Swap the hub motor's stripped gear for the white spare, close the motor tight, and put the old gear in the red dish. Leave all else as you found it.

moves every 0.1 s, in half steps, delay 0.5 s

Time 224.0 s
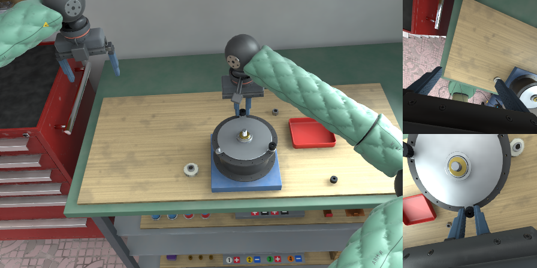C550 R516695429501600500400501490018e606672347 L418654431500600500599500511110e331618340

hold
R497492497
R497488497500504500500
R497482497500522500500
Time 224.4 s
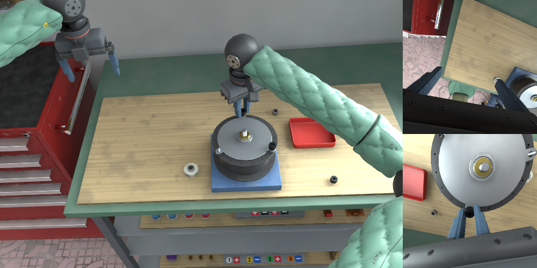C550 R516694428500600500412500453018e606673348 L418654431500600500599500511110e331618340

R502476496500542500500
R514468491500560500500e500488497
R531464485500574500500e510486487
R557470474500578500500e527492467
R579482467500578500500
R598492458500578500500
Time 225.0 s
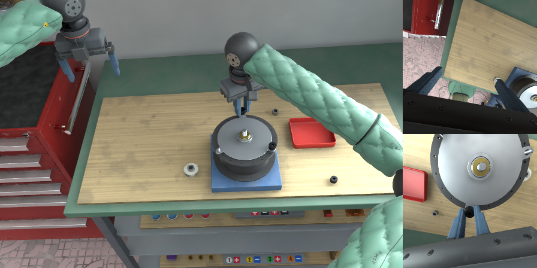C550 R516693428500600500409500460018e606672348 L418654431500600500599500511110e331618340

R608502455500578500500
R610514454499578498500e556520423
R610522454499580498500
R605528455502578499500
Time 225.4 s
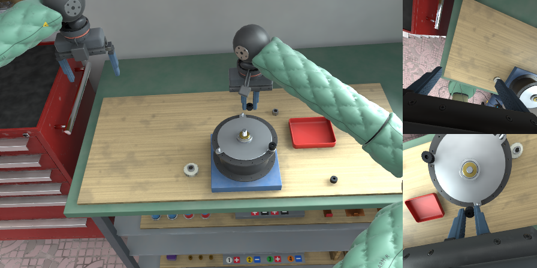C550 R523687426500600500401500510018e610669342 L418654431500600500599500511110e331618340

R607540456500580500500
R599552460500578500500
R590566462499578498500
R574576468499578498500
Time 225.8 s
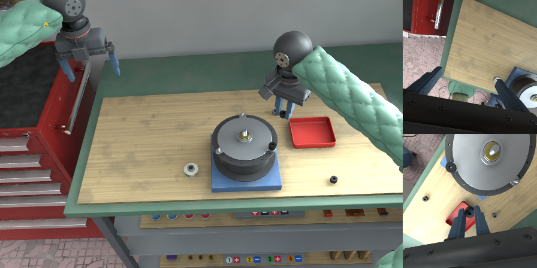C550 R546688417500600500424500565018e624673325 L419654431500600500599500511110e331618340

R555580476500578500500
R531576485502578499500
R515566490502578499500
R505552496500578500500e499502496
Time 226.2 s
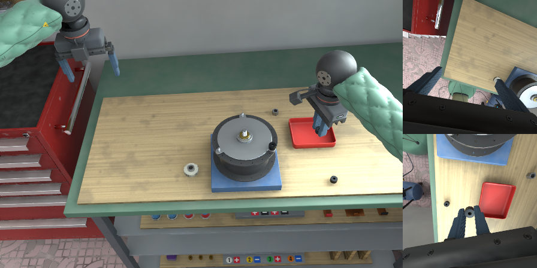C550 R569697408500600500474500596018e634681306 L418654431500600500599500511110e331618340

R500538497500576500500
R497526497500566500500
R497520497500554500500
R499510498500530500500
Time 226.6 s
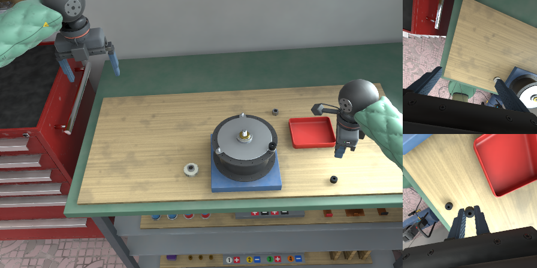C550 R583715402500600500533500594018e639687293 L418654431500600500599500511110e331618340

R499502498500508500513
hold
hold
hold
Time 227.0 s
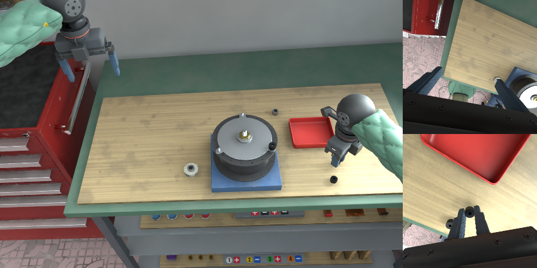C550 R583725402500600500578500563018e640688290 L418654431500600500599500511110e331618340

hold
hold
R499490498
R499480498502504499500
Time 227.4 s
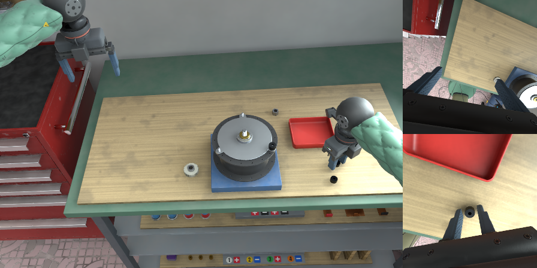C550 R584727402500600499586500552031e640688290 L418654431500600500599500511110e331618340

R497470497502524499500
R495460497500544500500
R487450497500562500500
R475438498500576500500
R455432496500578500500
R438426491500580500500e484476544
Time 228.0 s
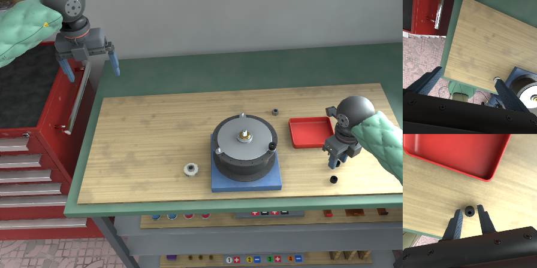C550 R584726402500600500586500552031e640688290 L418654431500600500599500511110e331618340

R421424489500582500500e481470552
R411424490500580500500e475470562
R403428489500582500500e471468568
R403432489500582500500e469468567
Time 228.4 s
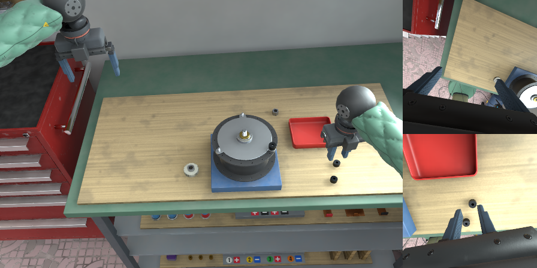C550 R581716402500600500600500508031e639687293 L418654431500600500599500511110e331618340

R407444488500580500500e468466562
R409454490500582500500e469464557
R419468489501582502500
R434484492501580502500
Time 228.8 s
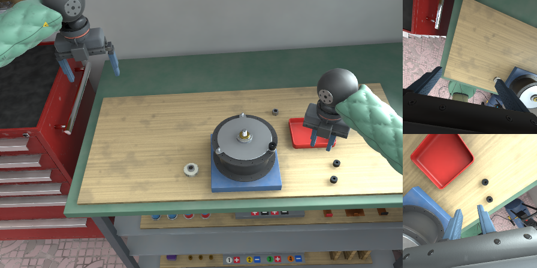C550 R565700400500600500586499450031e636681303 L418654431500600500599500511110e331618340

R457502494500570500500
R473516496500554500500
R489512496500532500500
hold
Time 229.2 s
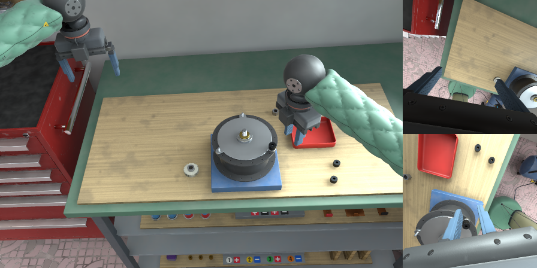C550 R544688398501600500541499409031e629673315 L418654431500600500599500511110e331618340

R497496497
hold
hold
hold
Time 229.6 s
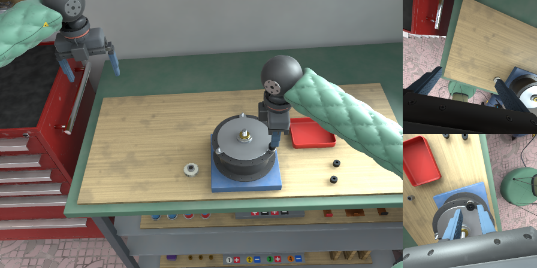C550 R534688397501600500494500400031e626670320 L418654431500600500599500511110e331618340

R499510498500504500500
R499522498500508500500
R499526498
R497522497
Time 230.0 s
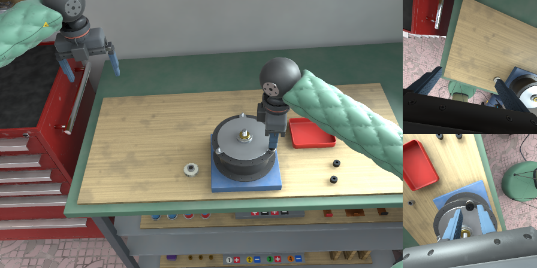C550 R534689397500600500485500401031e626671320 L418654431500600500599500511110e331618340

R497514497
R497508497
hold
hold
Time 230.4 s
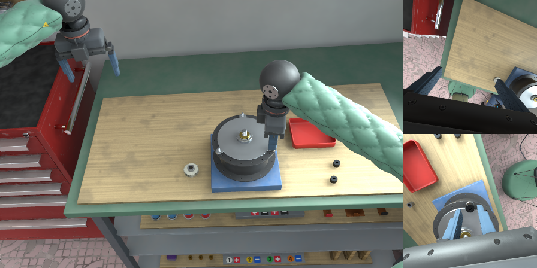C550 R534691397500600500483500401031e626672320 L418654431500600500599500511110e331618340

R499496498500500500469
hold
hold
hold
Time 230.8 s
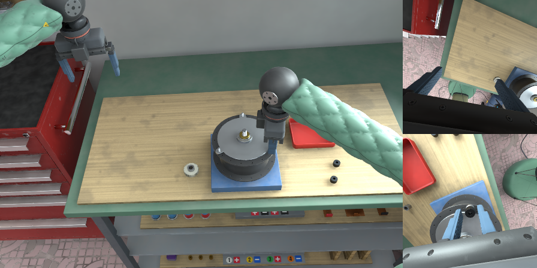C550 R534696397500600499482500402031e627673319 L418654431500600500599500511110e331618340

R499496498503492500500
R499496498503454500500e497500505
R499496498500412500500
R499496498500392500500
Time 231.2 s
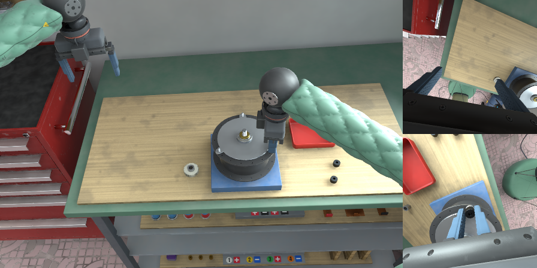C550 R534696397500600499482499402020e627673319 L418654431500600500599500511110e331618340

R499496498500390500500e495504509
R499496498500388500500
R499496498500390500500
R499496498500388500500e495508512
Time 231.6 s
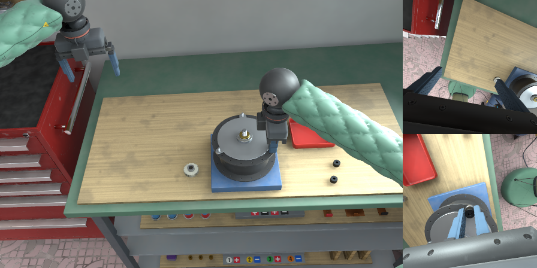C550 R534696397500600500505500400018e627673319 L418654431500600500599500511110e331618340

R499496498500388500500
R499496498500392500500e496506508
R499496498500390500500
R499496498500388500500
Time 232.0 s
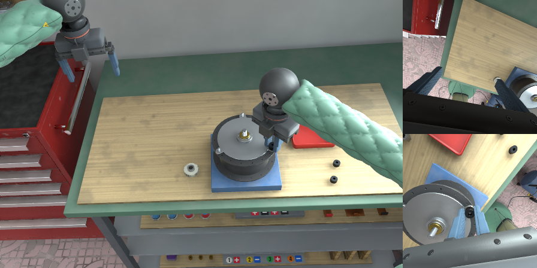C550 R534696397500600500571500429018e627674320 L418654431500600500599500511110e331618340

R499496498500390500500e495504509
R499496498500392500500
R499496498500390500500
R499496498500390500500e496506508
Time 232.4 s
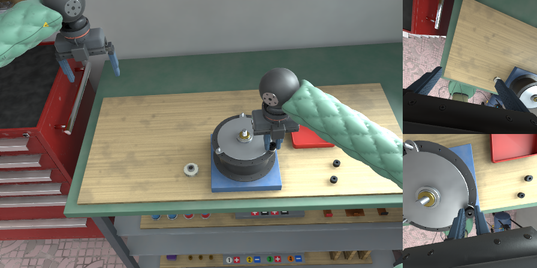C550 R534696397500600500599500516018e627676320 L418654431500600500599500511110e331618340

R499496498499390498500
R499496498499392498500
R499496498500388500500e495506509
R499496498500388500500
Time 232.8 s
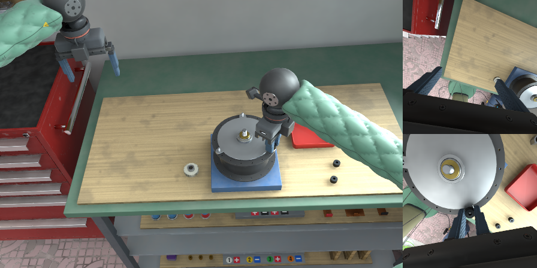C550 R534696397500600500562500578018e627677321 L418654431500600500599500511110e331618340

R499496498500388500500
R499496498500390500500e495504509
R499498498500392500500
R499496498500390500500
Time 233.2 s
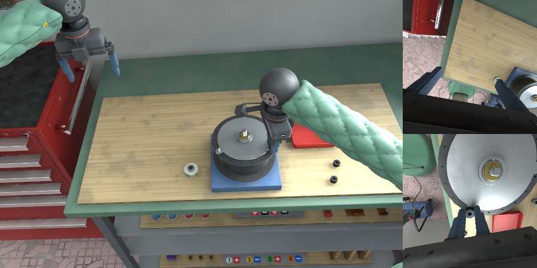C550 R534696397500600500475500597018e627678321 L418654431500600500599500511110e331618340

R499496498500392500500
R499496498500388500500e495506509
R499496498500404500510
R499496498500482500506
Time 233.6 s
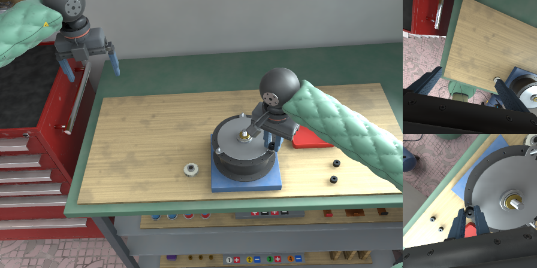C550 R534696397500600500411500545018e627679321 L418654431500600500599500511110e331618340

R499498498500564500500
R497498497500602500500e495496507
R497496497502610499500
R497494497502610499500e497494505
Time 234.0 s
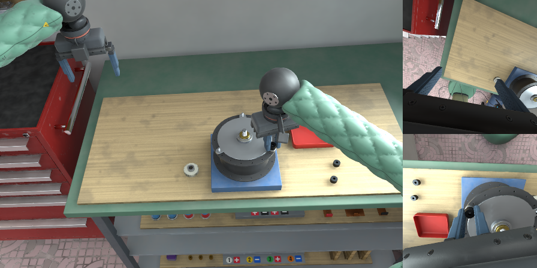C550 R534696397500600500406500466018e626681322 L418654431500600500599500511110e331618340

R497496497500608500500
R497496497500608500500e498492501
R499498498500610500500
R499494498500612500500
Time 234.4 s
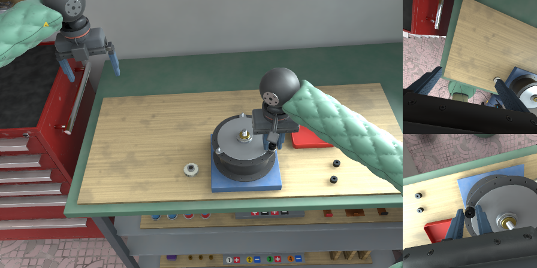C550 R534696397500600500401500511024e626681322 L418654431500600500599500511110e331618340

R497494497500610500500
R497496497500608500500e497494505
R497498497500608500500
R497496497502610499500
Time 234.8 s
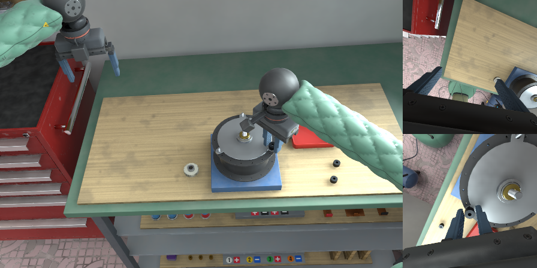C550 R534696397500600500441500581024e627679321 L418654431500600500599500511110e331618340

R499498498502612499500e495496507
R499496498500610500500
R497496497500610500500
R497496497500610500500e497496505
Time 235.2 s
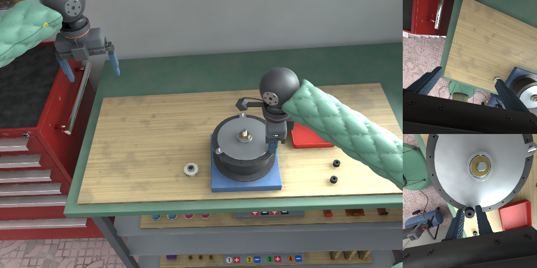C550 R534696397500600500519500598024e627678321 L418654431500600500599500511110e331618340

R499496498500610500500
R499496498500610500500e498490501
R497498497500608500500
R497496497502608499500
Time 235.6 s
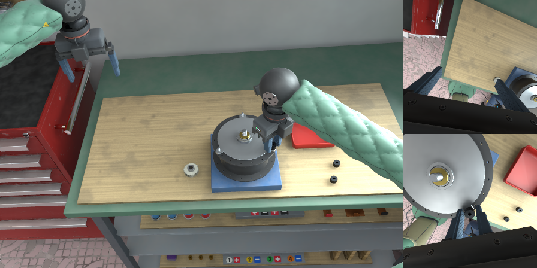C550 R534696397500600500586500551024e627677321 L418654431500600500599500511110e331618340

R497496497502608499500
R499496498500610500500e498496504
R499496498501612502500
R497496497502610499500
